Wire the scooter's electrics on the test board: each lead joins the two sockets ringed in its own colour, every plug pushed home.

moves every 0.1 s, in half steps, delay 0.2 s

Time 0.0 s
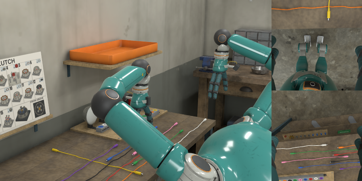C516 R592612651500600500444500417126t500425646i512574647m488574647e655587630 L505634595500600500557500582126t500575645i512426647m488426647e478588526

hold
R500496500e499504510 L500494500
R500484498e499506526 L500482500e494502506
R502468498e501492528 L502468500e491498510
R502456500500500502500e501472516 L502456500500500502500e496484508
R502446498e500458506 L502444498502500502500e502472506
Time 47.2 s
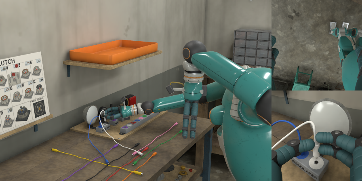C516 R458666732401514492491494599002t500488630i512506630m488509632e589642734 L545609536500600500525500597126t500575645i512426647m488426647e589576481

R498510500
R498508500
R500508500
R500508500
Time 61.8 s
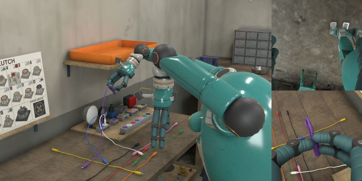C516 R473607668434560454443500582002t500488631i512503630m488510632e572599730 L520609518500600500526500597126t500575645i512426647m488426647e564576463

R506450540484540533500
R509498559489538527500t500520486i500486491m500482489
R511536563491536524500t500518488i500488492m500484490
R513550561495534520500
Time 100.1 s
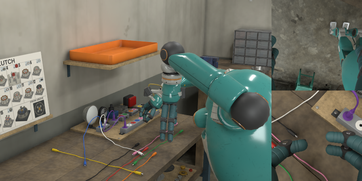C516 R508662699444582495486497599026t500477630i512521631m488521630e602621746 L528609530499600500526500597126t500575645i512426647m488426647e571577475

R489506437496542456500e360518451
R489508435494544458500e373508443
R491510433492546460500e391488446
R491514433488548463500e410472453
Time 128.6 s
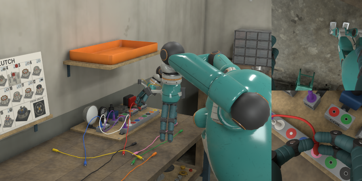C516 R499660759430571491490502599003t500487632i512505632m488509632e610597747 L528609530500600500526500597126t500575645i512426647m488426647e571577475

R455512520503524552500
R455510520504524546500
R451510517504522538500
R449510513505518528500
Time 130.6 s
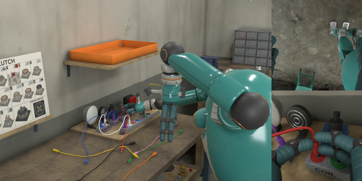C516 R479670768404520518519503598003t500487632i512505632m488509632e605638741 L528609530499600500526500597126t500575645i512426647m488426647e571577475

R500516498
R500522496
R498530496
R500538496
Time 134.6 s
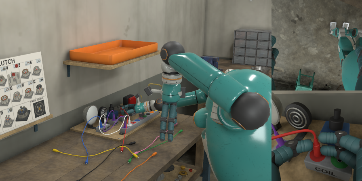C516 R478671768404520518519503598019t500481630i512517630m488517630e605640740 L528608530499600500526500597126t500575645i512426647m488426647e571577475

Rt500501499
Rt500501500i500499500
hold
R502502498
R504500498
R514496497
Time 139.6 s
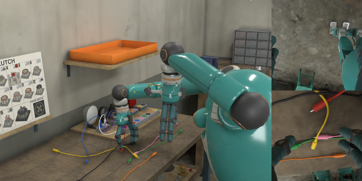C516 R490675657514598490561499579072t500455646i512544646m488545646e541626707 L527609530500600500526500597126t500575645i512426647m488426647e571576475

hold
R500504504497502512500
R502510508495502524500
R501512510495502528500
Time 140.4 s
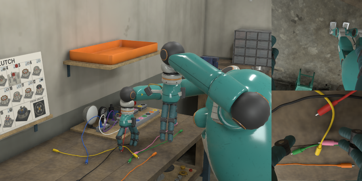C516 R490677658493599485561516577072t500455646i512544646m488545646e550630717 L528609530500600500526500597126t500575645i512426647m488426647e571576475

R500522500
R500518500
R500512500
R500506498
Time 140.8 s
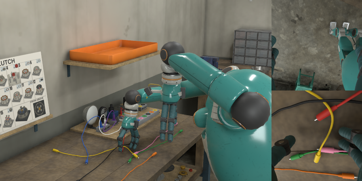C516 R490681659487598483560521577072t500455646i512544646m488545646e553632718 L528609530500600500526500597126t500575645i512426647m488426647e571576475

R498502496
R496500496
R496500494m500499501
R494500494
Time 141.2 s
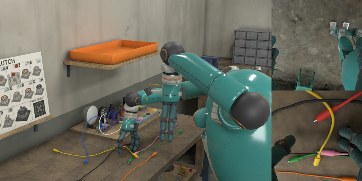C516 R489682659487598484560521577072t500455646i512544646m488545646e552632718 L528609530499600500526500597126t500575645i512426647m488426647e571576475

R494500494
R494500492
R491500487
R487502481m500499500
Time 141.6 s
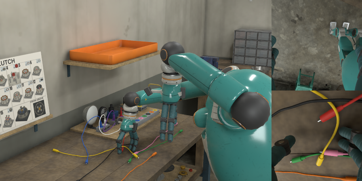C516 R488682657487598484560521577072t500455646i512544646m488545647e551632716 L528609530500600500526500597126t500575645i512426647m488426647e571576475

R483502477
R479500475
R479500473
R481500475
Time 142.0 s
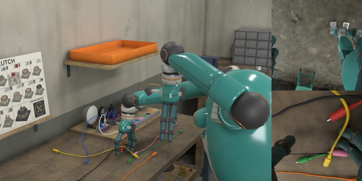C516 R485682653488598483560521577072t500455646i512544646m488544647e547632712 L528609530500600500526500597126t500575645i512426647m488426647e571576475

R481500475
R479500473
R479500475
R479500475
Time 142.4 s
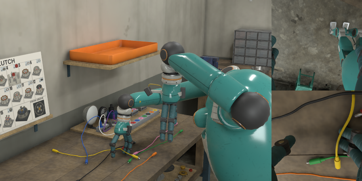C516 R481682647488598483560521577072t500455646i512544646m488544647e543632706 L528609530500600500526500597126t500575645i512426647m488426647e571576475

R479500475
R481500475
R481500473
R481500473
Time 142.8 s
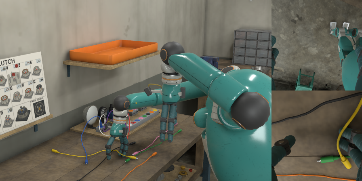C516 R476682641488598483560521577072t500455646i512544646m488544647e539631700 L528609530500600500526500597126t500575645i512426647m488426647e571576475

R481500475
R485500481
R493500490
hold
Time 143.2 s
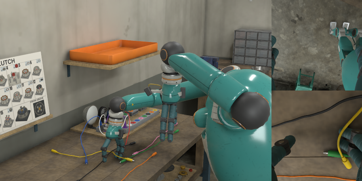C516 R472682636488598483560521577072t500455646i512544646m488544647e536630694 L528609530500600500526500597126t500575645i512426647m488426647e571576475

hold
hold
R504496508
R509490515
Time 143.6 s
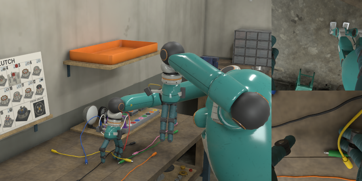C516 R472682635487598483560521577072t500455646i512544646m488544647e536630693 L528609530500600500526500597126t500575645i512426647m488426647e571576475

R513478519
R513466519
R511458517
R509458515
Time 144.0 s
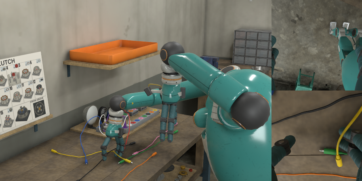C516 R474679638487598483560521577072t500455646i512544646m488544647e537628698 L528609530500600500526500597126t500575645i512426647m488426647e571576475

R508466508
R506478506
R502490502
hold
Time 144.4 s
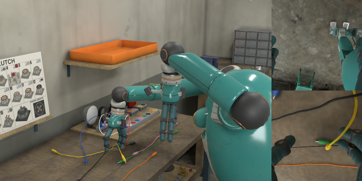C516 R476671641487598483560521577072t500455646i512544646m488544647e538625701 L528609530500600500526500597126t500575645i512426647m488426647e571576475

hold
hold
hold
R487504483
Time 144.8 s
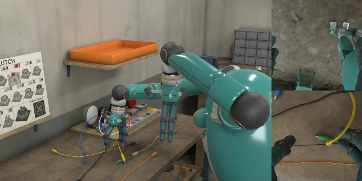C516 R476670641487598483560521577072t500455646i512544646m488544647e538625701 L528609530500600500526500597126t500575645i512426647m488426647e571576475

R472506466
R464510456
R462516452
R464522456
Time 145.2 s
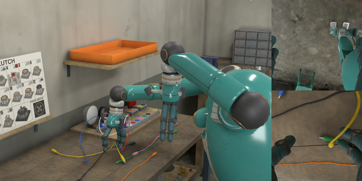C516 R472671636488598483560521577072t500455646i512544646m488544647e534624693 L528609530500600500526500597126t500575645i512426647m488426647e571576475

R464526460502500502500
R470528464
R475526471
R481524479
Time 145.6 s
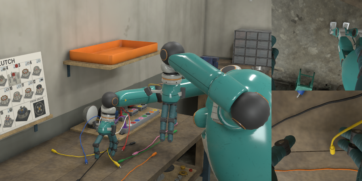C516 R464676626488598484560520577072t500455646i512544646m488544647e530624680 L528609530500600500526500597126t500575645i512426647m488426647e571576475

R485520483
R490512491
hold
R500500500
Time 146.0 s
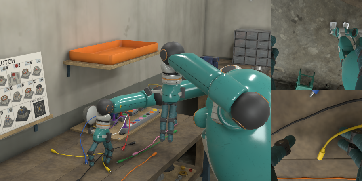C516 R460681622487598484560520577072t500455646i512544646m488544647e530624673 L528609530500600500526500597126t500575645i512426647m488426647e571576475

hold
Rt500498500i500502501m500502500
Rt500490500i500510501m500510500
R502500502t500483500i500516500m500517500
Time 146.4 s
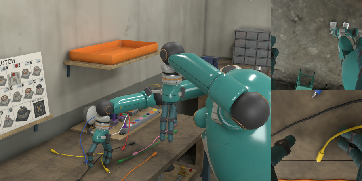C516 R460681622487598484560521577072t500455646i512544646m488544647e530624673 L528609530500600500526500597126t500575645i512426647m488426647e571576475

hold
R502500504m500508499
R502500504
R504500504
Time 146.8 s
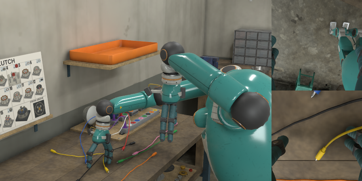C516 R460681622487598484560521577103t500439646i512559647m488559647e530624674 L528609530500600500526500597126t500575645i512426647m488426647e571576475

R504498504
R504498504
R504496506
R504494508
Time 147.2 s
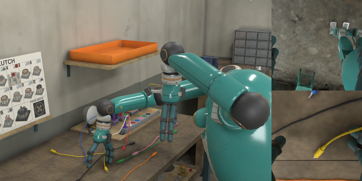C516 R461681623487598484560521577105t500438646i512560646m488561647e530624676 L528609530500600500526500597126t500575645i512426647m488426647e571576475

R506488508
R508480508
R506468508
R504460508e499490512
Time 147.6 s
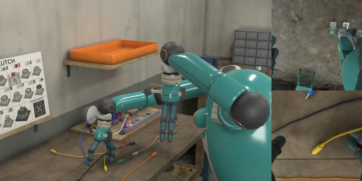C516 R462679625487598484560521577105t500438646i512560646m488561646e530624679 L528609530500600500526500597126t500575645i512426647m488426647e571576475

R504462504
R502470504
R500478502
hold
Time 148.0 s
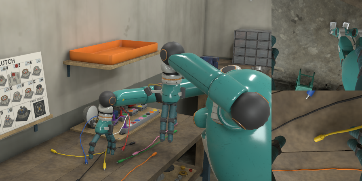C516 R463671626487598484560521577105t500438646i512560646m488561646e530621681 L528609530500600500526500597126t500575645i512426647m488426647e571577475

hold
hold
hold
R515500529500510498500t500506500i500495500m500495500
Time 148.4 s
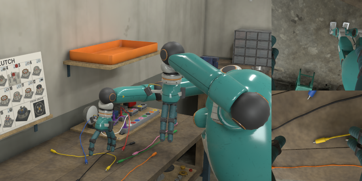C516 R463669626487598484560521577105t500438646i512560646m488561646e530621681 L528609530500600500526500597126t500575645i512426647m488426647e571577475

R529498560500522494500t500513500i500488500m500488500
R536498576501536490500i500488500m500488500
R536500578499548486500i500488499m500488500
R538502580499556484500t500504499i500488492m500488493
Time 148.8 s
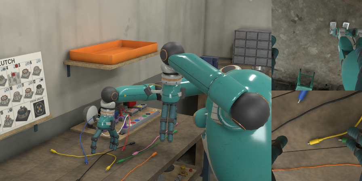C516 R467669635488598485569519570089t500446646i512553646m488553646e533622691 L528609530500600500526500597126t500575645i512426647m488426647e571577475

R540504582497558482500t500504499i500487488m500488489
R540506582495556482500t500506497i500487486m500487485
R536508578495552486500t500508493i500489491m500489490
R532512570495546488500t500509490i500490496m500489495
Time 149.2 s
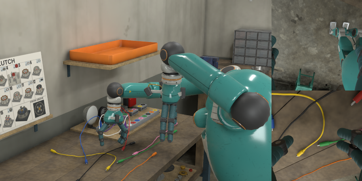C516 R476669653495599487593509535066t500453645i512536637m488537638e540625705 L528609530500600500526500597126t500575645i512426647m488426647e571577475

R529516562495540490500t500513487i500491499m500490499e538522540
R523520549494528492500t500510491i500495500m500495500
R520524539496516496500t500508495i500496500m500496500
R511516521500508498500t500505499
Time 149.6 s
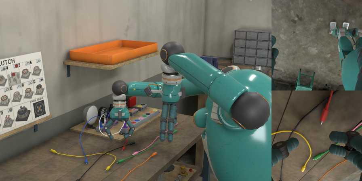C516 R483672668499599483600501502039t500467633i512524631m488524631e548629715 L528609530499600500526500597126t500575645i512426647m488426647e571576475

Rt500505500
Rt500505500
Rt500505499i500499499m500499499
R500502500t500503500i500500499m500500499
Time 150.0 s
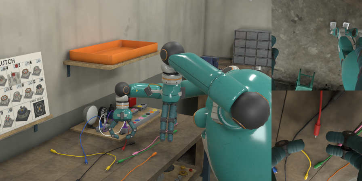C516 R485675672499598483600500496030t500474630i512521631m488521631e550630716 L528609530500600500526500597126t500575645i512426647m488426647e571576475

R500514498500510500500t500501500i500501500m500501500
R502526494500520500500i500501500m500501500
R502530492500524500500
R502530492500522500500
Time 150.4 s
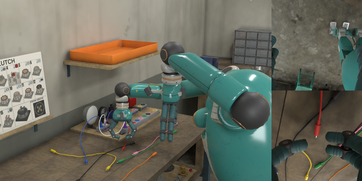C516 R485677671499598483600500491026t500478630i512521630m488521630e551632716 L528609530500600500526500597126t500575645i512426647m488426647e571576475

R502528492500516502500
R502528496500510500500
R500526498500504500500
R500524500
